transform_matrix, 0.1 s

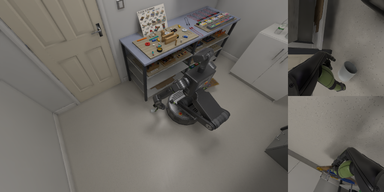R 44 -520 171, -18 -98 7, -1 -7 -100, 0, tips 16 36 125, 21 50 125, 4 51 126, -12 51 122, -27 49 109. L 246 367 92, 16 50 -85, -89 44 10, 58, tips 15 3 124, 15 -96 126, 6 -44 74, -10 -40 66, -21 -39 59. Base. Camera -412 917 1696, 49 -28 -83, -55 -84 -4
right matrix: -0.984 -0.015 -0.179 0.044 0.179 -0.066 -0.982 -0.520 0.002 -0.998 0.068 0.171; gripper: 0.000; thumb: 0.016 0.036 0.125; index: 0.021 0.050 0.125; middle: 0.004 0.051 0.126; ring: -0.012 0.051 0.122; little: -0.027 0.049 0.109
left matrix: -0.426 -0.891 0.157 0.246 -0.741 0.443 0.505 0.367 -0.519 0.099 -0.849 0.092; gripper: 0.058; thumb: 0.015 0.003 0.124; index: 0.015 -0.096 0.126; middle: 0.006 -0.044 0.074; ring: -0.010 -0.040 0.066; little: -0.021 -0.039 0.059
base: 0.000 0.000 0.000

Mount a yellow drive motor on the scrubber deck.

right matrix: -0.984 -0.013 -0.179 0.044 0.179 -0.071 -0.981 -0.520 0.000 -0.997 0.073 0.171; thumb: 0.025 0.088 0.089; index: 0.017 0.012 0.100; middle: 0.005 0.042 0.121; ring: -0.012 0.046 0.120
left matrix: -0.412 -0.899 0.149 0.241 -0.748 0.427 0.508 0.356 -0.520 0.098 -0.849 0.072; index: 0.015 -0.097 0.126; middle: 0.006 -0.044 0.075; little: -0.021 -0.039 0.060
